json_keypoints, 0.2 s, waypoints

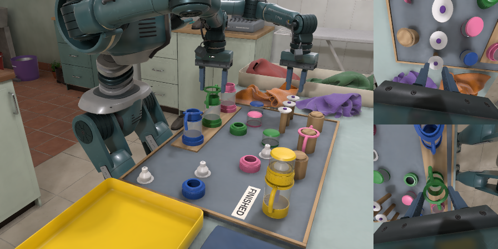R 291 58 945, -1 -1 -100, -99 -14 1, 59. L 517 239 928, 0 0 -100, -99 12 0, 32. Base. Camera 692 -854 1291, -43 79 -43, 88 48 0
{"right": {"points": [291.7, 59.2, 1065.5, 330.2, 63.8, 945.2, 251.7, 52.7, 945.8]}, "left": {"points": [517.0, 238.6, 1047.9, 490.8, 242.1, 928.0, 542.4, 236.0, 927.8]}, "base": [0.0, 0.0, 0.000]}

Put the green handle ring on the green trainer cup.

{"right": {"points": [292.3, 59.1, 1046.5, 328.4, 63.7, 926.3, 255.1, 53.6, 926.7]}, "left": {"points": [516.4, 238.7, 1047.7, 490.5, 241.8, 927.7, 542.2, 236.1, 927.7]}, "base": [0.2, 0.2, 0.000]}
